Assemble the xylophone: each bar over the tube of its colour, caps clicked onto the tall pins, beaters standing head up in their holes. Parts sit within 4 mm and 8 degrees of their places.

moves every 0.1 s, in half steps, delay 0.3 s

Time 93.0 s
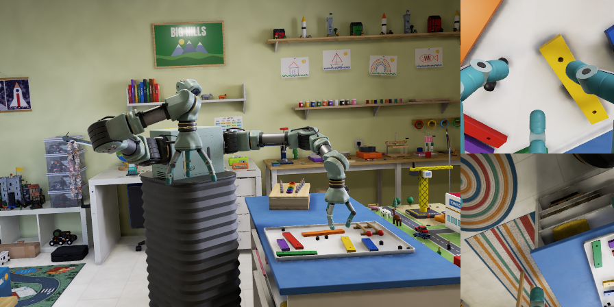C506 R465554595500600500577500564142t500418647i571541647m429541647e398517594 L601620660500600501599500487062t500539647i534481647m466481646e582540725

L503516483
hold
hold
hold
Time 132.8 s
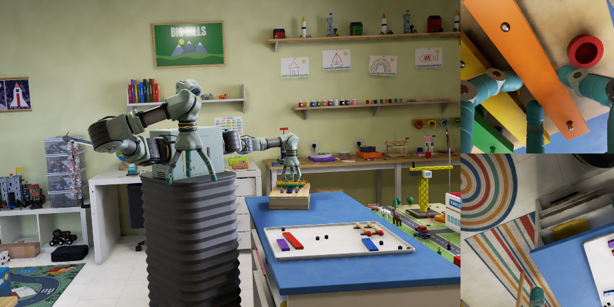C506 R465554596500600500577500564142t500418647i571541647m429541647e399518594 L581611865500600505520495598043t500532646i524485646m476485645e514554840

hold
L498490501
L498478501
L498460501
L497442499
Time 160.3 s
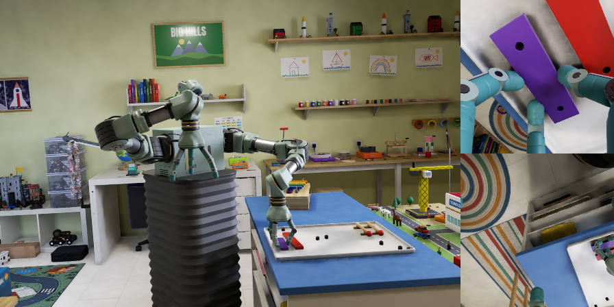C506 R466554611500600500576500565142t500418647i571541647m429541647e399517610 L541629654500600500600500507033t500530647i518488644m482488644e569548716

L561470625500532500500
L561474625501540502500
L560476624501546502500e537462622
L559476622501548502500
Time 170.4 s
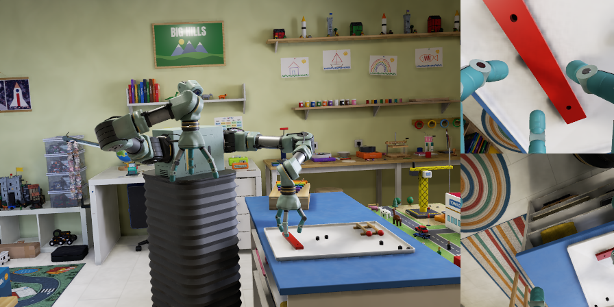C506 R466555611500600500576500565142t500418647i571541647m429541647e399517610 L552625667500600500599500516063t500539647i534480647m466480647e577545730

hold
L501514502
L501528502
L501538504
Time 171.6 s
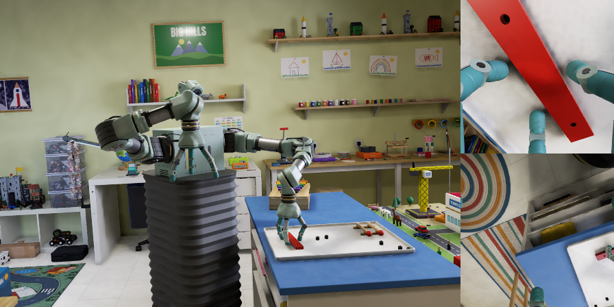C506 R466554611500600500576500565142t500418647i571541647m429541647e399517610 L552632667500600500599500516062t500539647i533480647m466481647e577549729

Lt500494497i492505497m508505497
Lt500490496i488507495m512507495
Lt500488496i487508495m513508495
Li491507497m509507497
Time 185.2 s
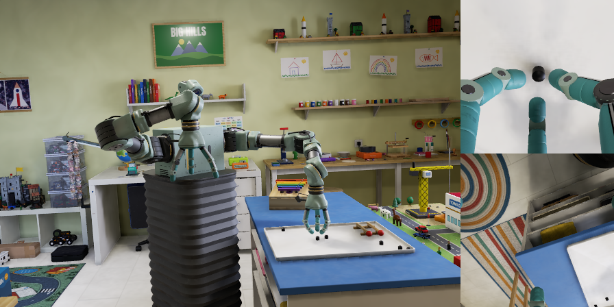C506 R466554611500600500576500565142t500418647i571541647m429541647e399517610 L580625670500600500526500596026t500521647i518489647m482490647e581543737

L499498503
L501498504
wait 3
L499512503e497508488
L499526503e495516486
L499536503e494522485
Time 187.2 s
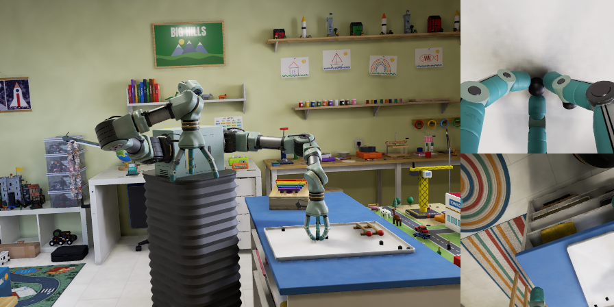C506 R466554611500600500576500565142t500418647i571541647m429541647e399517610 L581632671500600500526500596014t500514647i513492647m486492647e580546736

Lt500493495i491505494m509505494
Lt500493496
hold
Lm508504496
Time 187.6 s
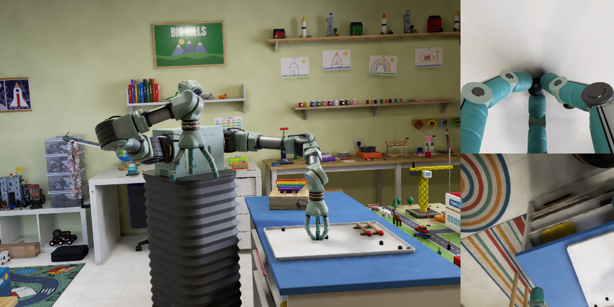C506 R466554611500600500576500565142t500418647i571541647m429541647e399517610 L581632671500600500526500596011t500512647i512493647m487493646e580546736

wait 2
L499476506
L500454514
L503442551
L505448593
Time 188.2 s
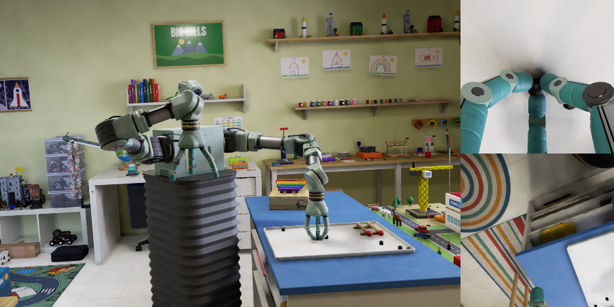C506 R466554611500600500576500565142t500418647i571541647m429541647e399517610 L581632671500600500526500596011t500512646i512493646m488493646e580546737

L510460629
L512470642
L511476645
L511478645
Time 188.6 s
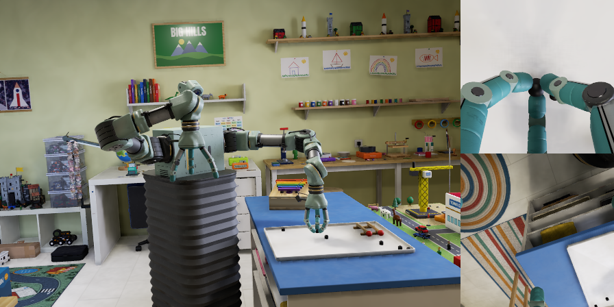C506 R466555611500600500576500565142t500418647i571541647m429541647e399517610 L582624679500600500526500596011t500512646i512493646m488493646e584540749

L508478644
L509478646
L508478644e476490639
L509478646
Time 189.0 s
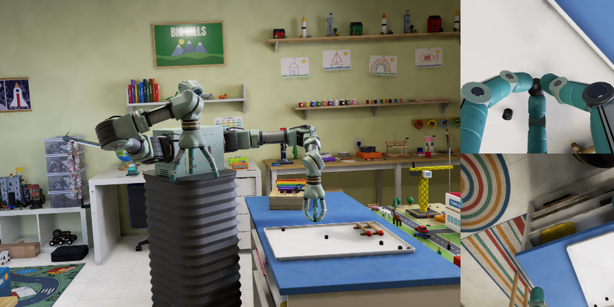C506 R466554612500600500576500565142t500418647i571541647m429541647e399517610 L584620703500600499526501596011t500512646i512493646m488493646e586537774

L510478643
L510478643
L510478643
L508478644
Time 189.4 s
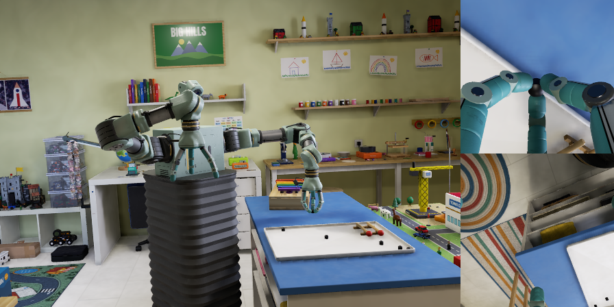C506 R466554612500600500576500565142t500418647i571541647m429541647e399517610 L586617727500600499526501596011t500512646i512493646m488493646e581537798

L508478644
L508478644
L510478643e411544597
L510478643e409544586
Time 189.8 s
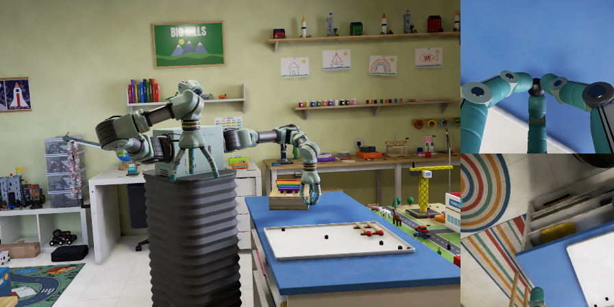C506 R466554612500600500576500565142t500418647i571541647m429541647e399517610 L588614751500600499526501596011t500512646i512493646m488493646e568542822

L510478643
L510478643502502499500
L508478644
L508478644
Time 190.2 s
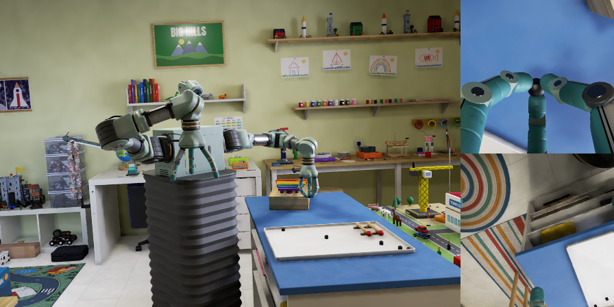C506 R466554612500600500576500565142t500418647i571541647m429541647e400517610 L591610775500600499526501596011t500512646i512493646m488493646e552549838

L508476644
L510476643e440486533
L510476643e444488528
L510478643e452486523
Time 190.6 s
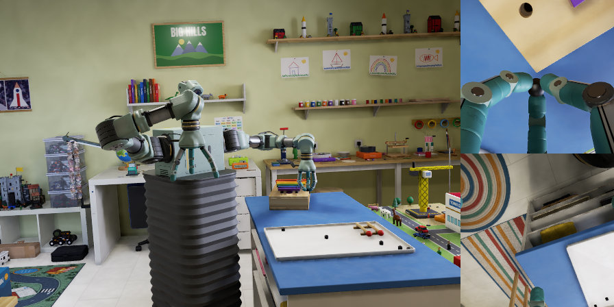C506 R466554612500600500576500565142t500418647i571541647m429541647e400517610 L593607799500600499527501596011t500512646i512493646m488493646e538550848

L508478644e464480517
L508478644e473474514
L508478644e482472510
L510476643e493472504
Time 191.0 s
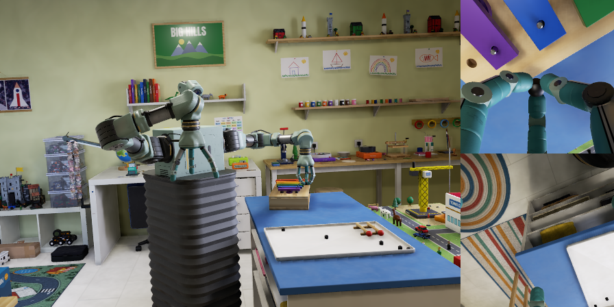C506 R466554612500600500576500565142t500418647i571541647m429541647e400517610 L595604823500600499527501596011t500512646i512493646m488493646e529547852

L510478643e507474500
L510480643e517476496
L509490641e527484489
L507500635
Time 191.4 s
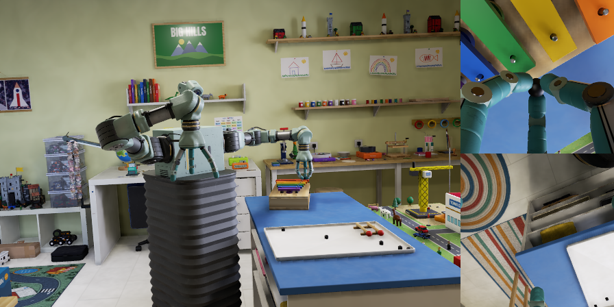C506 R466554612500600500576500565142t500418647i571541647m429541647e400518610 L597601847500600499527501596011t500512646i512493646m488493646e527543853

L505518603
L502532564503502501500
L500528529
hold
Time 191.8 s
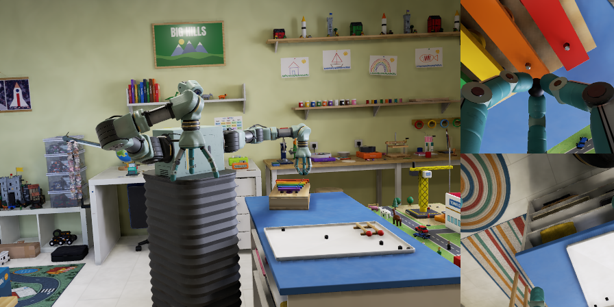C506 R466554612500600500576500565142t500418647i571541647m429541647e400517610 L599600871500600499527501596011t500512646i512493646m488493646e532540851

hold
hold
hold
hold
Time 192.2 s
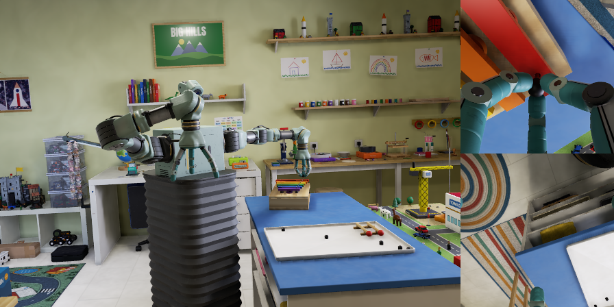C506 R467554612500600500576500565142t500418647i571541647m429541647e400518610 L600604876500600500528500596011t500512646i512493646m488493646e534542850

L497498499
L496498498
hold
hold
hold
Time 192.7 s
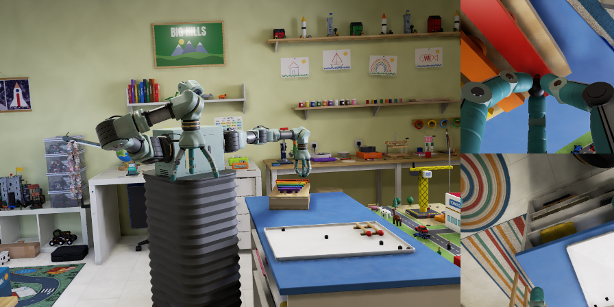C506 R466554612500600500576500565142t500418647i571541647m429541647e400517610 L600604876500600500528500596011t500512646i512493646m488493646e534542850

hold
L498500501498498501500
L499504503499500503500
L499508503499500503500
L498512501
L497512499
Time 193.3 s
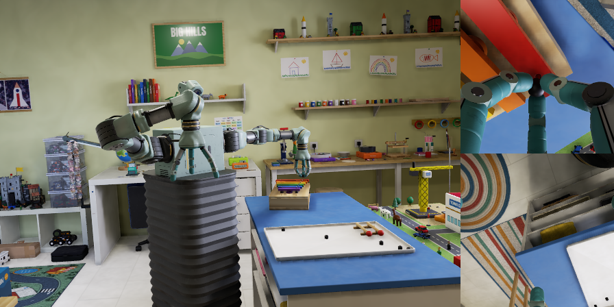C506 R466554612500600500576500565142t500418647i571541647m429541647e400517610 L600604876499600500528500596011t500512646i512493646m488493646e535542850

L497510499
L497506499
hold
hold
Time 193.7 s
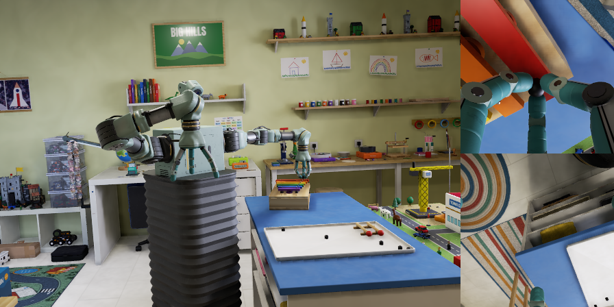C506 R467554612500600500576500565142t500418647i571541647m429541647e400517610 L600607876498600500528501596011t500512646i512493646m488493646e536543850

hold
Lt500496498i493503496m506503497
Lt500499499i498501499m502501499
Lt500501500i501500500m499500500
Lt500502500i502499500m498499500
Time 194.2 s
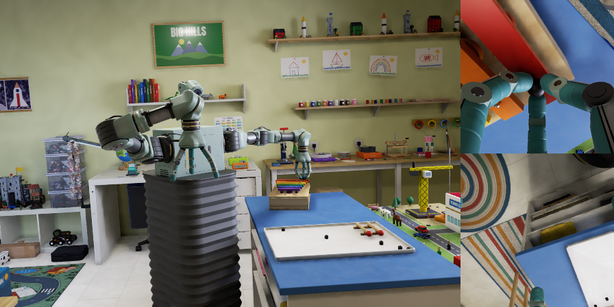C506 R466554612500600500576500565142t500418647i571541647m429541647e400517610 L600608876498600500528501596011t500512646i512493646m488493646e536544850

Lt500503500i503498500m497498500
Lt500504500i504498500m496498500
Lt500507500i505497500m495497500
Lm497498500
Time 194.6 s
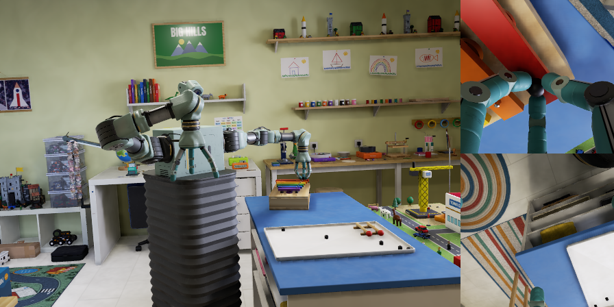C506 R466554612500600500576500565142t500418647i571541647m429541647e400517610 L600607876498600500528501596016t500514647i514492646m486492646e536544850

hold
hold
hold
L497484499
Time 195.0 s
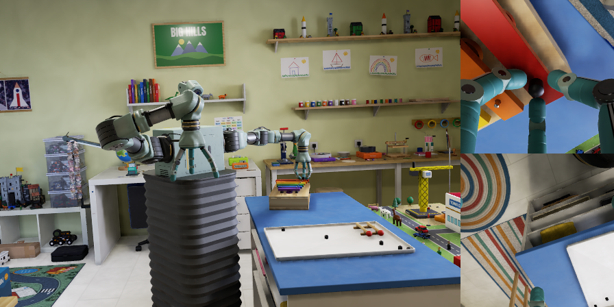C506 R466554612500600500576500565142t500418647i571541647m429541647e400517610 L600608876498600500528501596027t500521647i519489646m482489646e536544850

L497474499
L497470499501500497500
L496476498
hold
L497492499499500498500
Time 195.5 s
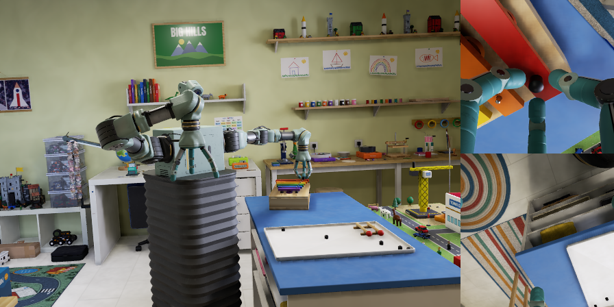C506 R466554612500600500576500565142t500418647i571541647m429541647e400517610 L600605876499600500528500596027t500521647i519489646m482489646e535542850

hold
Lt500496500i497502500m503502500
Lt500495500i496502500
Lt500495500i496502500m504502500
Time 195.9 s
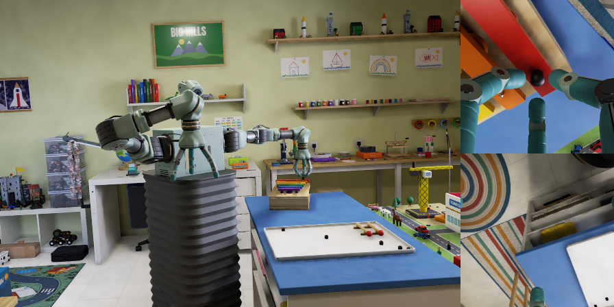C506 R466554612500600500576500565142t500418647i571541647m429541647e400517610 L600603876500600500528500596027t500521647i519489646m482489646e535541850

Lt500495500i496502500m504502500
Lt500495500i496502500m504502500
Lt500495500i496502500m504502500
Lt500495500i496502500m504502500
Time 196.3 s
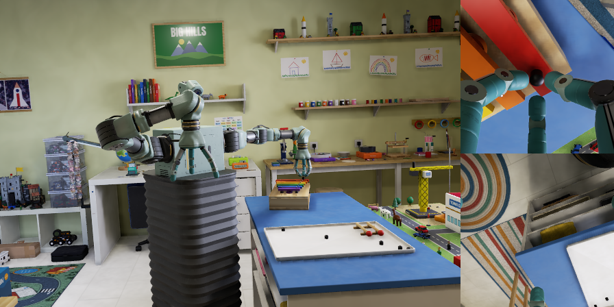C506 R466554612500600500576500565142t500418647i571541647m429541647e400517610 L600603876500600500528500596018t500516647i515491647m485491646e535541850

Lt500495500i496503500m504503500
Lt500495500i496503500m504503500
Lt500495500i495503500m504503500
L497498499t500496500i495502500m504502500
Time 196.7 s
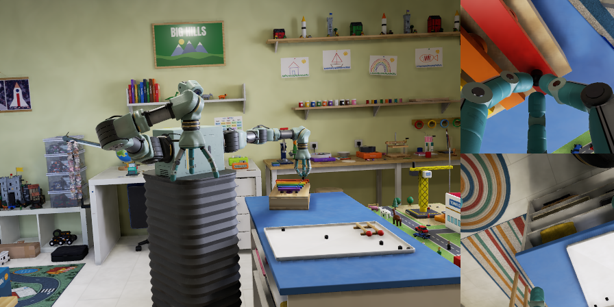C506 R466554612500600500576500565142t500418647i571541647m429541647e400517610 L600603876500600500528500596007t500509647i511494647m490494647e535541850

L497506499i495503500m505503500
L497514499t500496498i496503498m504503498
L497520499t500494497i494504496m506504496
L497524499t500491496i490506494m509505494
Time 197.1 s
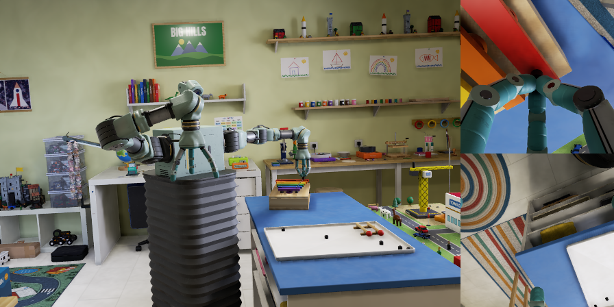C506 R466554612500600500576500565142t500418647i571541647m429541647e400517610 L600604876500600500528500596000t500506648i507495648m492495648e535542850

L497528499
L497528499t500491496m510506495
L498530501t500490495i489507493m511507494
L498526501t500491496i490506495m509506495
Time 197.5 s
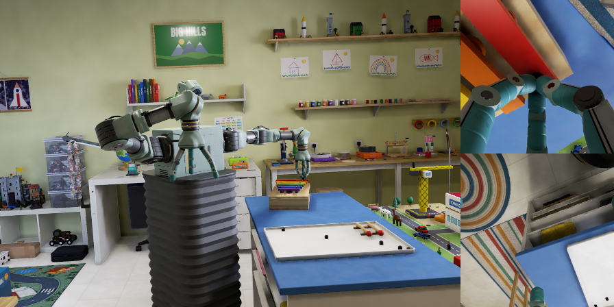C506 R466555611500600500576500565142t500418647i571541647m429541647e400517610 L600605876501600500528500596000t500506647i507495648m492495647e535543850

L498506501e500510500
L498486501e496498501
L498482501e498496501
Li490507493m510506494e500492500
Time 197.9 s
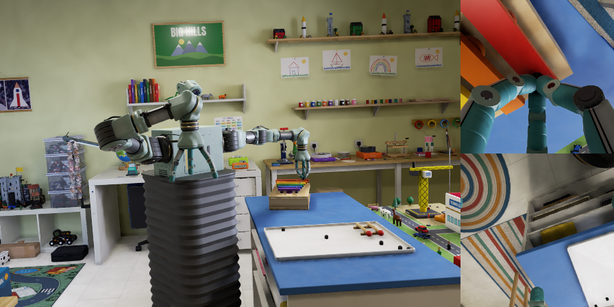C506 R466555611500600500576500565142t500418647i571541647m429541647e400518610 L600605876501600501528499596000t500507647i507495648m492495647e535543850

hold
hold
Lt500491495i489507493m510507494
Li488508493m511507493
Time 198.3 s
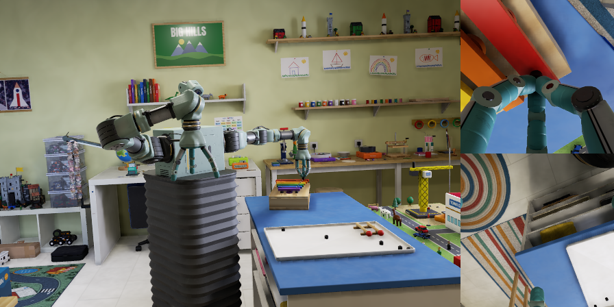C506 R467554612500600500576500565142t500418647i571541647m429541647e400517610 L600604876500600500528500596000t500505647i506495647m493495647e534542850

Lt500490494i487508492m512508492
Lt500489494i486509491m513508492
Lt500488493i485510490m514509491
Lt500494497i493505495m507505496
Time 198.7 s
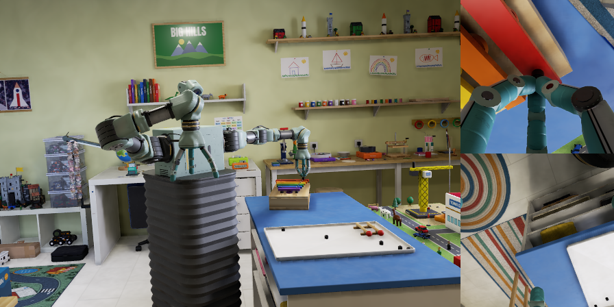C506 R466554612500600500576500565142t500418647i571541647m429541647e400517610 L600603876500600500528500596000t500505647i506495647m494495647e534542850

Lt500496498i495504497m505503497
Li495503497m504503497
Lt500496498
L498498501
hold
L497486499
L497466495
L495456472t500498498i497502497m503502498
L493464430t500506499i503499498m497498499
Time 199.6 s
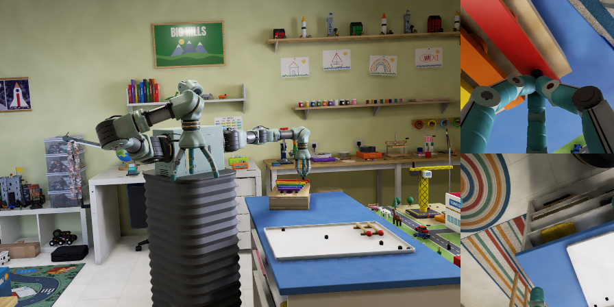C506 R466554612500600500576500565142t500418647i571541647m429541647e400517610 L600603876500600500528500596000t500505647i507495648m493495647e535542850

L494482391t500514499i510495499m490494500
L492498367t500516500i512493500m488493500
Re503500501 L492508360t500511500i510494501m491495501e483522507
L491514359e494528502
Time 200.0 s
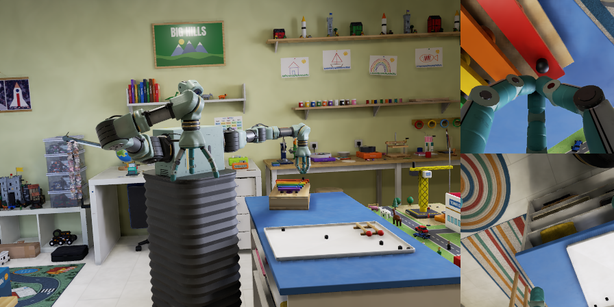C506 R466554612500600500576500565142t500418647i571541647m429541647e400517610 L600598870500600500528500596003t500508646i508495646m492494646e531539852

L491516359t500501500i502499500e509528496
L491516359e520526491
L492516360t500499501i499501500m500501500
L491514359t500499500
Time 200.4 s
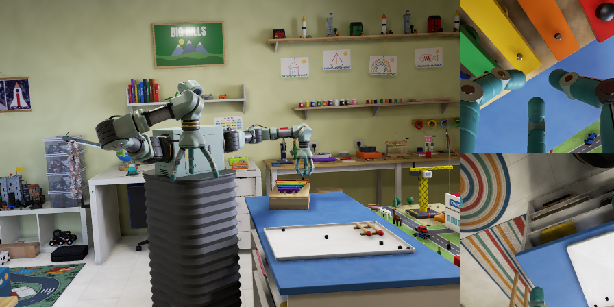C506 R466554612500600500576500565142t500418647i571541647m429541647e400517610 L598600847500600500528500596027t500522646i519488647m482489647e529543853

L492514360500498500500
L491514359
L492514360e563520465
L491514359
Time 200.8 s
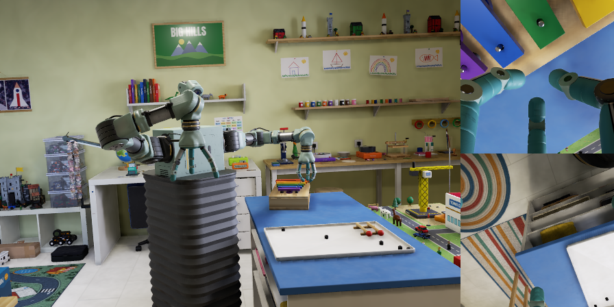C506 R466554612500600500576500565142t500418647i571541647m429541647e400517610 L597603823500600500528500596026t500521647i518489647m482489647e534546850

L492514360
L492514360
L491516361
L492514360
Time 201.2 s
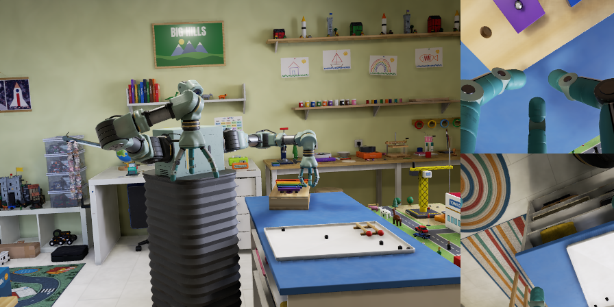C506 R466554612500600500576500565142t500418647i571541647m429541647e400517610 L596606796500600501527499596026t500521646i518489647m482490647e545549844

L492514360
L492514360
L491514359
L489514360
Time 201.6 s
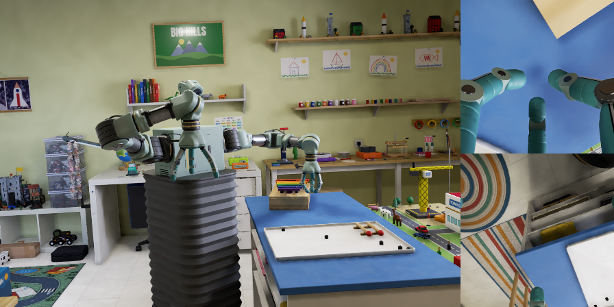C506 R466554612500600500576500565142t500418647i571541647m429541647e400517610 L595609776500600501527499596026t500521646i518489647m482490647e559546833

L489514360497498499500
L491516361
L492516360e563474365
L492516360
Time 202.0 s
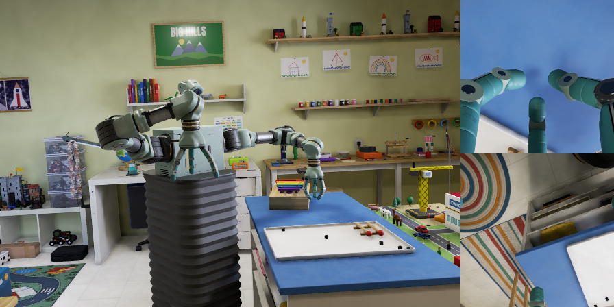C506 R466554612500600500576500565142t500418647i571541647m429541647e399517610 L594612752500600501527499596026t500521646i518489647m482490647e573540815

L492514360
L492514360
L492514360
L491514361
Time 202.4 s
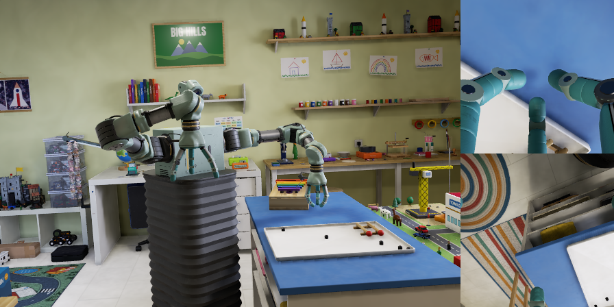C506 R466554612500600500576500565142t500418647i571541647m429541647e399517610 L593615726500600500526500596026t500521646i518489647m482490647e582536793

L491516361
L492514360
L492516360
L492518363
